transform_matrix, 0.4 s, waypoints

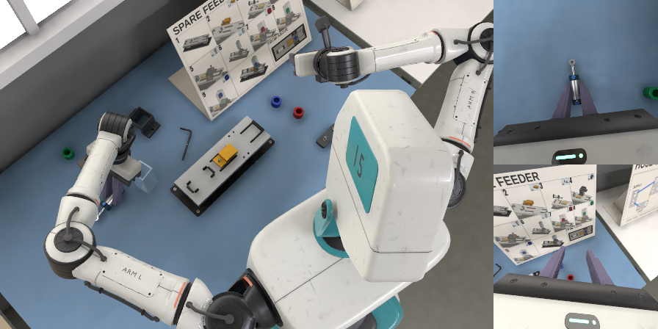R 493 -255 219, 61 -22 -76, -34 -94 0, 54. L 491 325 19, -16 34 -93, 90 43 0, 20. Base. Camera 0 277 1197, 30 -24 -92, -53 -85 4
right matrix: 0.717 -0.342 0.608 0.493 -0.261 -0.940 -0.220 -0.255 0.646 -0.001 -0.763 0.219; gripper: 0.054
left matrix: -0.400 0.903 -0.159 0.491 0.838 0.431 0.335 0.325 0.371 0.001 -0.929 0.019; gripper: 0.020
base: 0.000 0.000 0.000

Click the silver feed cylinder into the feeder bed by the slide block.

right matrix: 0.722 -0.348 0.598 0.494 -0.266 -0.937 -0.224 -0.255 0.639 0.003 -0.769 0.219
left matrix: -0.405 0.900 -0.161 0.492 0.837 0.436 0.332 0.325 0.369 0.000 -0.929 0.051; gripper: 0.000
